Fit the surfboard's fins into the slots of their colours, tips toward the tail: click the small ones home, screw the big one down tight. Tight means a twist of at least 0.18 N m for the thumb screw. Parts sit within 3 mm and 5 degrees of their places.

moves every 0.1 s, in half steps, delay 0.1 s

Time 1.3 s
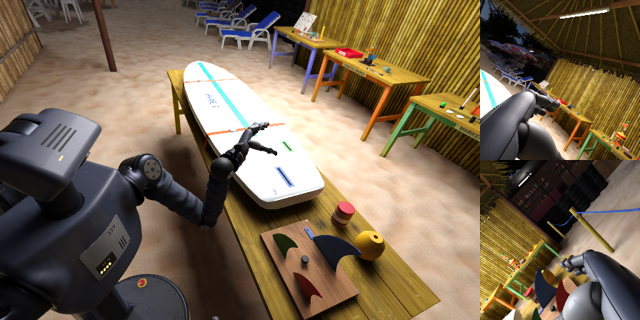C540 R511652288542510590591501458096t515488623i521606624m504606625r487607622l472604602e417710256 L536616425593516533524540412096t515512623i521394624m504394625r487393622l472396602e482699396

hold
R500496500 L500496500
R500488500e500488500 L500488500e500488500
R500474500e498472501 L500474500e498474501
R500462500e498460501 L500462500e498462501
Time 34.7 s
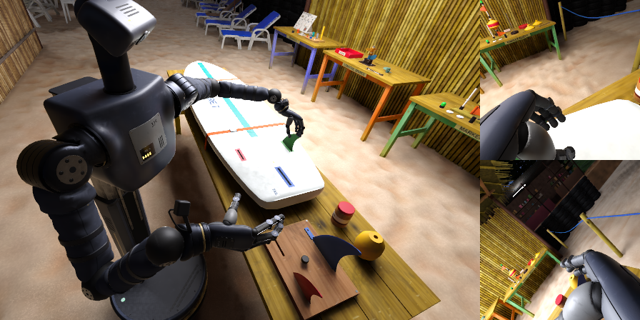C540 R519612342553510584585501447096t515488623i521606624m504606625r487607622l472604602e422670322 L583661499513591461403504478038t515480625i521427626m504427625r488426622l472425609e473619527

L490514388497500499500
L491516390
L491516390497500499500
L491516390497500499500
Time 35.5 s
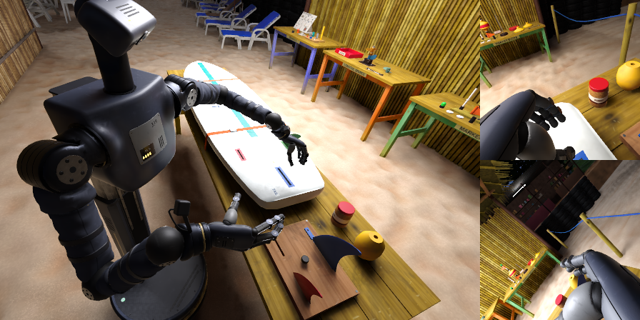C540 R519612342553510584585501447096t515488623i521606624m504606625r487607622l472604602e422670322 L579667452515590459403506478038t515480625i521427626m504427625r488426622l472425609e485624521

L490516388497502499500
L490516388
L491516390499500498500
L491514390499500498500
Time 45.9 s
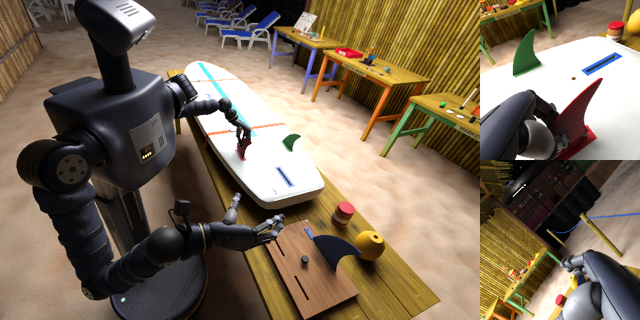C540 R519612342553510584585501447096t515488623i521606624m504606625r487607622l472604602e422670322 L519682502501591459402493481001t515461624i521443625m504445625r487448621l472447610e416644505

L510504491
L510504491501500497500
L503500491502502493500
L494500487503502484500
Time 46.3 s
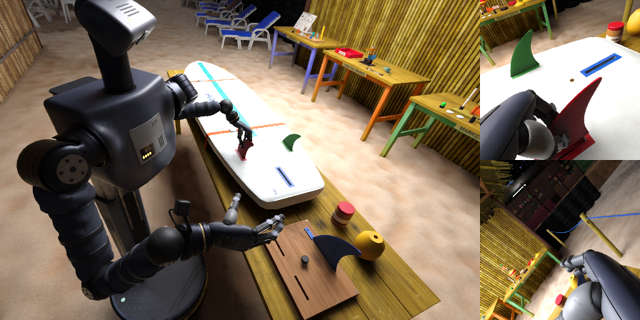C540 R519612342553510584585501447096t515488623i521606624m504606625r487607622l472604602e422670322 L520682500502591459402494481001t515461624i521443625m504445625r487449621l472447610e417645504

L485502486505504475500
L480506489501504470500
L480510498495502472500
L485512507490500480500
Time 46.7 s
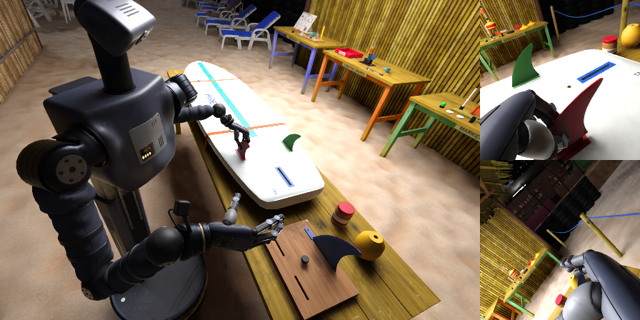C540 R519612342553510584585501447096t515488623i521606624m504606625r487607622l472604602e422670322 L518683498517590461402512484001t515461624i521443625m504445625r487449621l472447610e410648496

L492512509486500490500
L496512508
L499512504
hold
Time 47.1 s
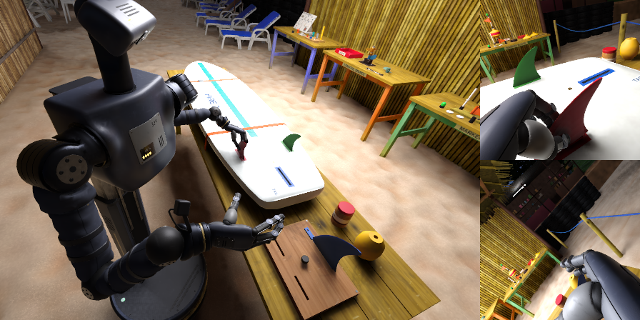C540 R519612342553510584585501447096t515488623i521606624m504606625r487607622l472604602e422670322 L516686499523586455403517483001t515461624i521443625m504445625r487449621l472447610e407649491

hold
hold
L500506500t500482493i499512496
L500510500t502471486i499518493m500506497r501503499
L498514501t503465481i499521490m500508496r501504498
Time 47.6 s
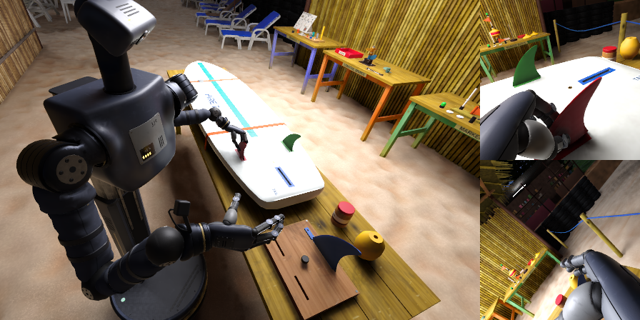C540 R519612342553510584585501447096t515488623i521606624m504606625r487607622l472604602e422670322 L516686500523586455403517483001t515460624i521443625m504445625r487449621l472447610e407649491

L500520500t502465481i498522490m500509496
L500522500i498523489
hold
L500514500499500503500
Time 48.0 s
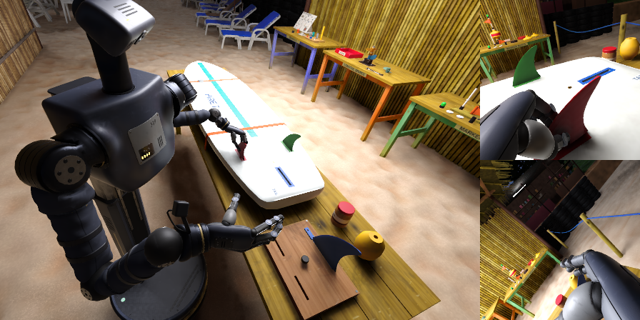C540 R519612342553510584585500447096t515488623i521606624m504606625r487607622l472604602e421670322 L516687500524586455403518483000t516459624i521443625m503446624r488449621l472447610e408650491

L499504498t504465480i497521491m501509496
L499498498
L499494498
L501492496
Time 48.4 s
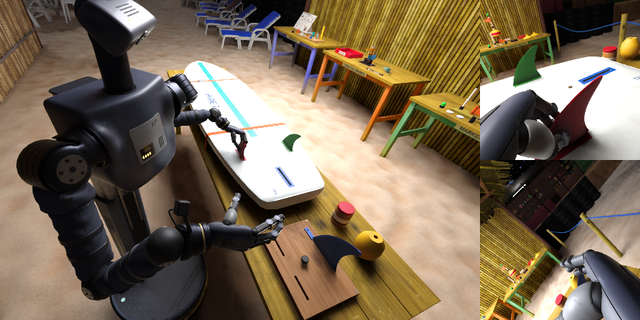C540 R519612342553510584585501447096t515488623i521606624m504606625r487607622l472604602e422670322 L516687500524586455403518483000t518459624i524443626m503446625r488449621l472447610e407650491

L501492496
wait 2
L499496496t501481492i497511496m501504498r500502499
L499498496t500499500i500500501m500500501r500499500
Lt500501500i500499500m500498500r500498500l500498500
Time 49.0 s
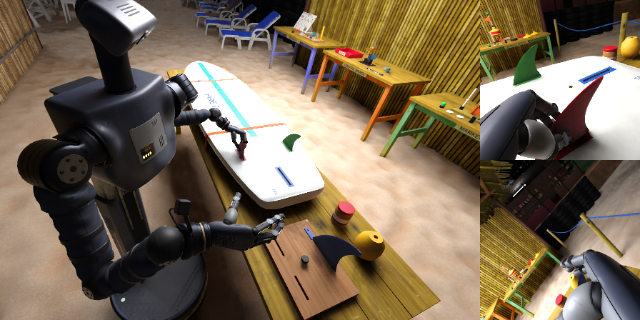C540 R519612342553510584585501447096t515488623i521606624m504606625r487607622l472604602e422670322 L516687500523586455403517482000t518460624i524443626m504446625r488449621l472447610e407649491

Lt500503500i501498500m500497500r500497500l500497500
Lt500503500i501497499m500497499r500496500l500495500
L501500497t500506500i500495499m500494500r500491500l500491500
Lt498506500i498495499l500492500
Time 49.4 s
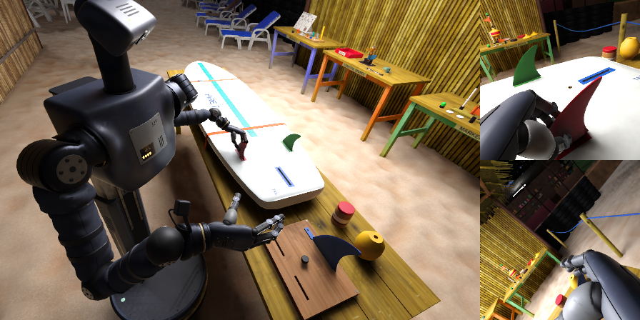C540 R519612342553510584585501447096t515488623i521606624m504606625r487607622l472604602e422670322 L516687500524586454403517483006t518463624i525440626m504443625r488446621l472444610e407649491

Li497498499r500494501l500494500
L499498503t498504500i497499500m500497500r500495501l500495500
L499480503t499511500i498491500m500489500r500488500l501490500
L497460505t499511500r500489500l500490500
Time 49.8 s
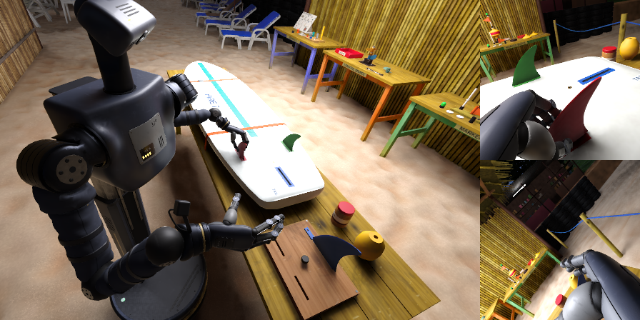C540 R519612342553510584585501447096t515488623i521606624m504606625r487607622l472604602e421670322 L516687500523586454403517483017t516469624i522436625m504437625r488437622l472435610e407649491

L498440507l500492500
L500426506
L515418489e513492521
L535418470e535512518
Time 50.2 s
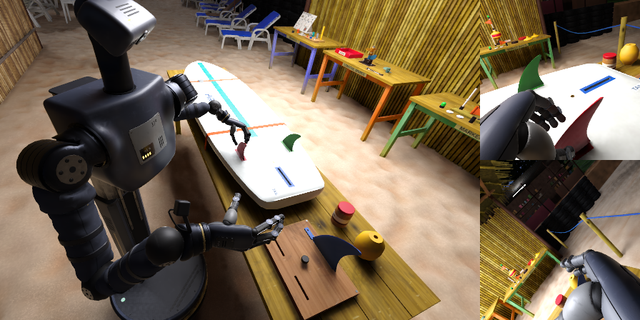C540 R519612342553510584585501447096t515488623i521606624m504606625r487607622l472604602e422670322 L516675501524586455403517483037t515479624i521427625m504427625r488427622l472425610e406645495

L556436451e552518526
L568458437501500502500e563518535
L574478427501498502500
L575490424501498502500
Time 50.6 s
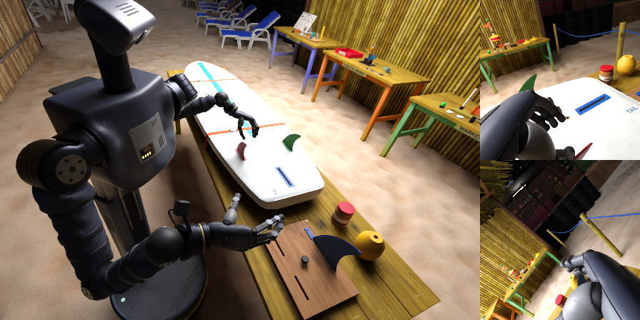C540 R519612342553510584585501447096t515488623i521606624m504606625r487607622l472604602e421670322 L526661491523586455403517483037t515480624i521427625m504427625r488426622l472424610e416648501

L577500424501498502500
L576504422
L574506422501500502500
L572506423501500504500
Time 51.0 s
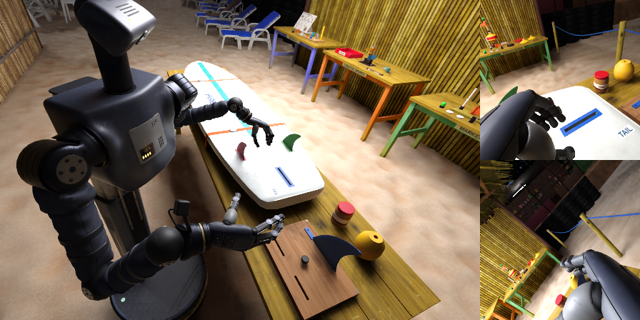C540 R519612342553510584585501447096t515488623i521606624m504606625r487607622l472604602e422670322 L543660475522587455403515482037t515480624i521427625m504427625r488426622l472424610e435654504

L571504419501498502500
L569504418501498502500
L564506415
L563506413503498501500
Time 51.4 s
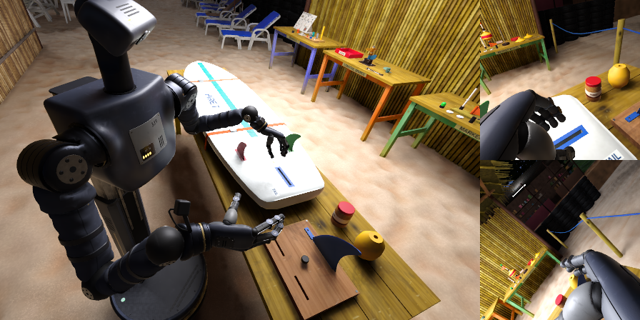C540 R519612342553510584585501447096t515488623i521606624m504606625r487607622l472604602e422670322 L558662458520588456403513481037t515480624i521427625m504427625r488426622l472424610e457658502

L560506410
L557504409501498502500
L555506407
L552506406501500502500
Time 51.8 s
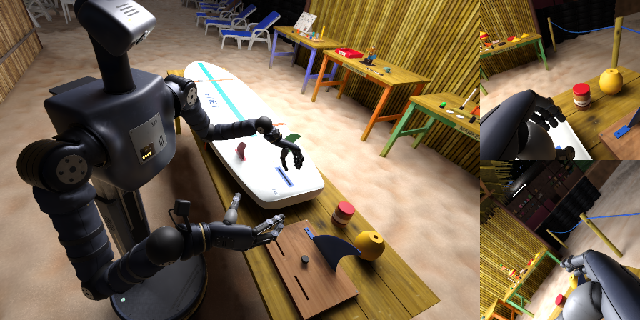C540 R519612342553510584585501447096t515488623i521606624m504606625r487607622l472604602e422670322 L571663439519588457403512480037t515480624i521427625m504427625r488426622l472424610e476661491

L548506405501500502500
L546506404501498502500
L546506404501498502500
L545506402
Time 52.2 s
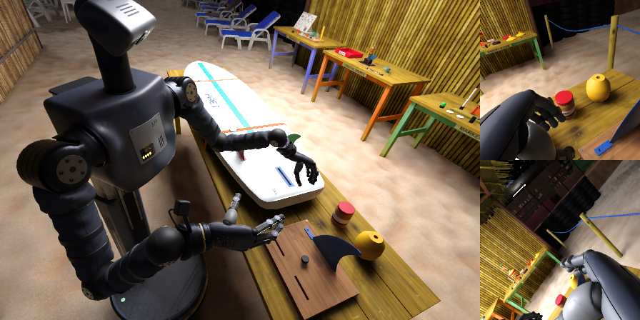C540 R519612342553510584585501447096t515488623i521606624m504606625r487607622l472604602e422670322 L582665418518589458403510480037t515480624i521427625m504427625r488426622l472424610e490663475

L546510404501498502500
L544516407
L542524412
L536534420501500502500e528480441
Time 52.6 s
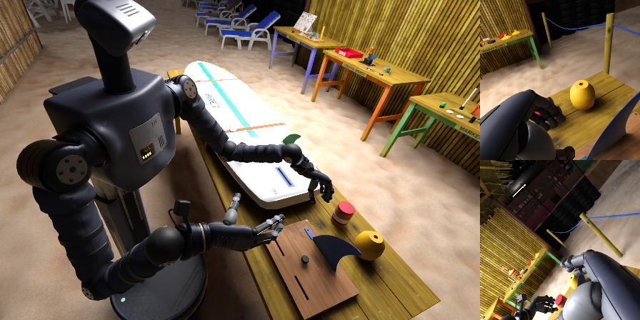C540 R519612342553510584585501447096t515488623i521606624m504606625r487607622l472604602e422670322 L592667398517590459403509479037t515480624i521427625m504427625r488426622l472424610e500660456

L529540439e520482458
L520542458500498500500e509490470
L510540478e502498485
L503532491e501500502
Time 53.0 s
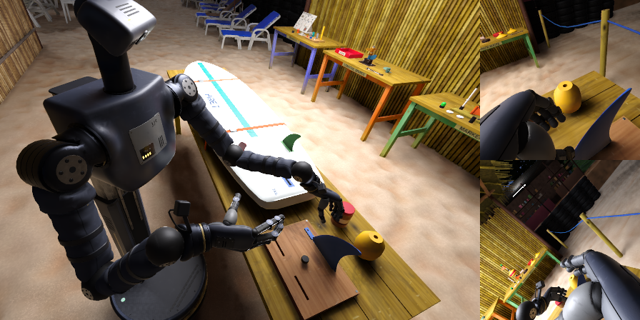C540 R519612342553510584585501447096t515488623i521606624m504606625r487607622l472604602e421670322 L598675383516590460403508479037t515480624i521427625m504427625r488426622l472424610e505656446

L502518499
hold
hold
hold
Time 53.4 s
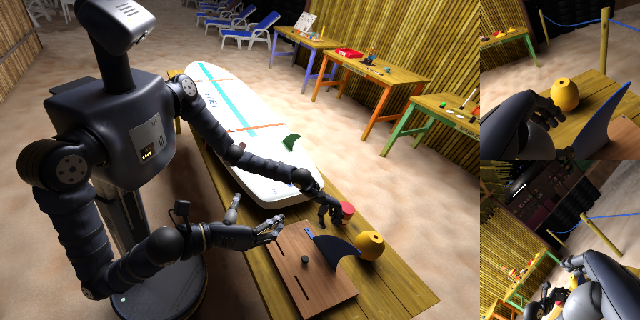C540 R519612342553510584585501447096t515488623i521606624m504606625r487607622l472604602e421670322 L599679382517590459403508478037t515480624i521427625m504427625r488426622l472424610e505656446

L503512489t500494500i500508500m500505500r500505500l500507500
L509528476i500510500l500510500e511490488
L514540464i500505500m500505500r500505500l500505500e520482483
L517546461t500496500i500504500m500505500r500505500l500504499e518482471
L514548464t500496500m500505500r500505500
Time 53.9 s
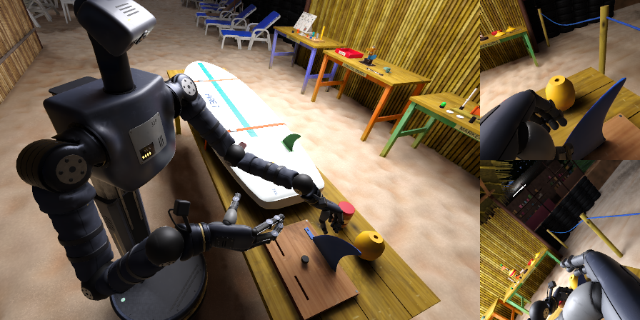C540 R519612342553510584585501447096t515488623i521606624m504606625r487607622l472604602e421670322 L601684378516590459403508478026t515474624i521435625m504432625r488431622l472432610e507654444

L509546474t500496500i500502500
L505536488500500500500t501493498i500504499m500502499
L501526496t500499500i499500500m500501500
L500512500i500499500
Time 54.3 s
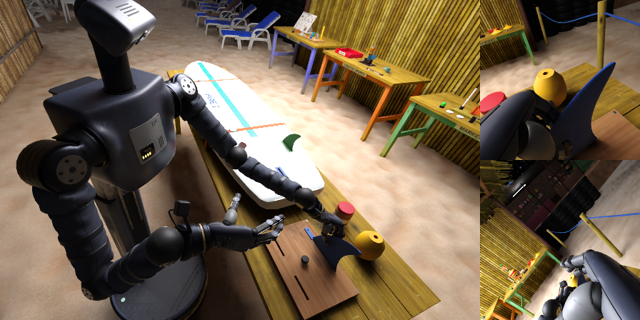C540 R519612342553510584585501447096t515488623i521606624m504606625r487607622l472604602e421670322 L603694372516590459403508478017t515469624i521437625m504437625r488436622l472434609e508652438

hold
hold
Lt500496500i500504500m500504500r500504500l500504500
Lt500495500m500505500r500505500
Li500505500m500505500r500505500l500504500
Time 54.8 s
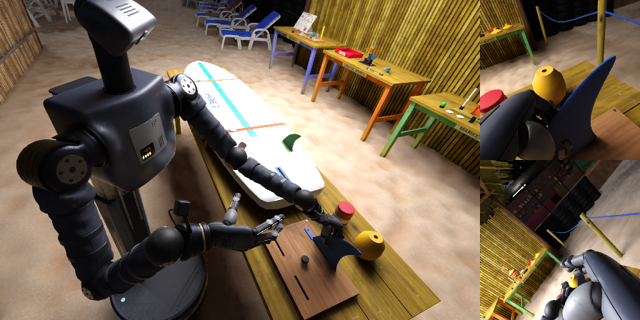C540 R519612342553510584585501447096t515488623i521606624m504606625r487607622l472604602e421670322 L603696372516590459403508478016t515469624i521437625m504438625r488437622l472435609e508653437

Lt500496500i500505500m500505500r500505500l500504500
Lt500496500i500505500m500505500r500505500l500504500
Lt500496500i500505500m500506500r500505500l501504500
Lt500498499i500502499m500501499r500506500l501507500
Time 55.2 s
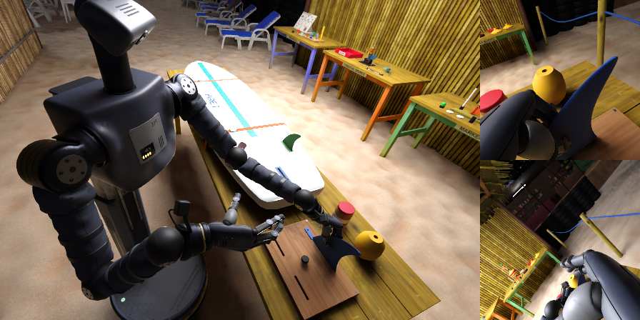C540 R519612342553510584585501447096t515488623i521606624m504606625r487607622l472604602e421670322 L603696372516590459403508478005t515464625i521443626m504445626r488444622l472441609e508653437

Lt500492497i500504498m501501499
Lt501485495i499506497m501502498
Lt501484494i499508497m500503498
Li499509497m500504498r500503499
